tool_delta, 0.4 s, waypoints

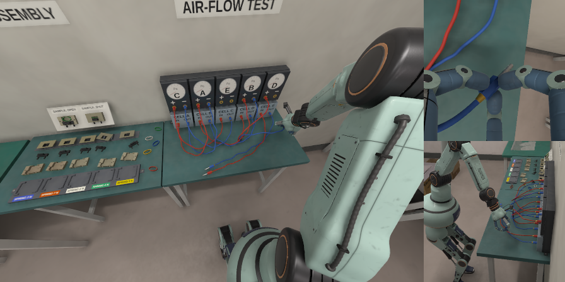R 402 578 524, 14 83 54, 99 -6 -16, 12, tips 0 -15 132, 12 7 132, -12 7 132. Base. Head -10 54. Camera 693, 0 81 59, 100 0 0

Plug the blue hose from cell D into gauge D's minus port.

R549496495531512456488t500503498i495498496m506496497 E499499
